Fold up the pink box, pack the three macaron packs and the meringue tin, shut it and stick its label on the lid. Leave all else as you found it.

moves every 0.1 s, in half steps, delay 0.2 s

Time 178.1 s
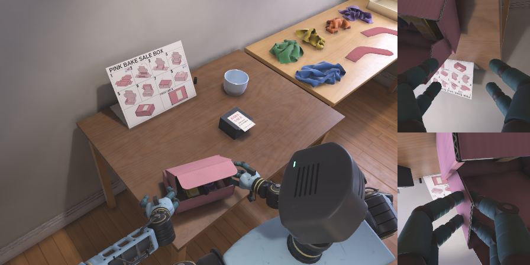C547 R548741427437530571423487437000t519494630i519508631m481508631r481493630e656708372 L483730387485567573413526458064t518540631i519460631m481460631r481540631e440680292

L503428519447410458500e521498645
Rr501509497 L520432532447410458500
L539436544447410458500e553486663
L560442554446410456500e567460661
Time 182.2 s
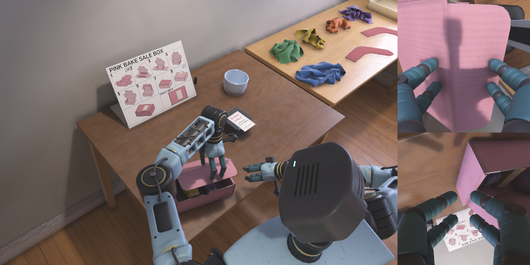C547 R566742426439572532425461446015t518484631i519516631m481516631r481484631e668684379 L529725416507598483537482409064t518540631i519460631m481460631r481540631e486672359

R450514537416480506500
R451516531420482508500 L498502497503500501500
R452522518438486506500 L498506497512500504500
R457532506458490505500 L498510497523500509500t500500501
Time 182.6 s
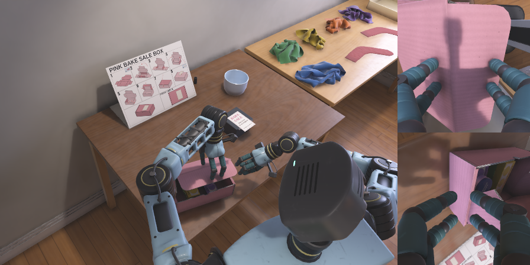C547 R559746432435576490431437464015t518484631i519516631m481516631r481484631e653691390 L529725416507598483537482409064t518540631i519460631m481460631r481540631e486672359

R466540498 L497514495530500514500
R474540493 L497516495533500515500
R484536494 L497518495533500515500e470496486
R492528495 L498516497532500513500
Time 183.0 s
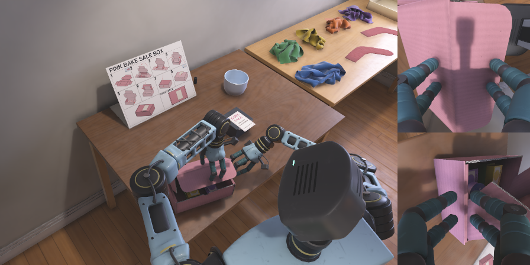C547 R553752433434570473435429473015t518484631i519516631m481516631r481484631e641697393 L529727416500600498538498407065t519541631i519460631m481460631r481541631e481673357

R496518498 L498512497524500508500
Lt500498499i500505500m500505500r500495500
Lt500494500i500510500m500510500r500489500
Lt500491499i500514499m500514499r500485499
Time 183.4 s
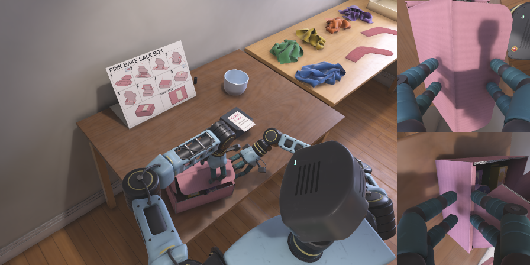C547 R552754433434570473435429473017t518484631i519517631m481516631r481484631e639698393 L529729416495599513537514408065t519541631i519460631m481460631r481540631e477672355

Ri500498500 Li500508500m500508500r500490500
Li500506499m500506499r500490499
R498506497 Lt500496500i500505500m500505500
Ri500497499m500498500 Lt500498500i500503500m500504500r500494500
